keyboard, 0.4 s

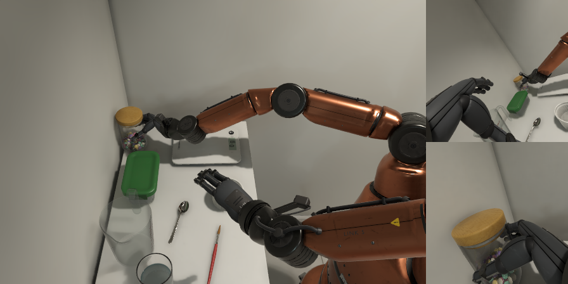R -260 783 913, -91 37 -18, -20 0 98, 80, tips 12 -6 105, 17 87 104, 3 86 105, -11 86 103. L 24 605 493, -20 80 56, 68 53 -51, 81, tips 13 22 96, 18 -101 97, 3 -101 98, -11 -102 95. Camera 851, 0 68 74, 100 0 0

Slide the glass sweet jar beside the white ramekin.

R> d25 r28 s2 q1 x15 L> a7 f7 w36 k7 e4 j3
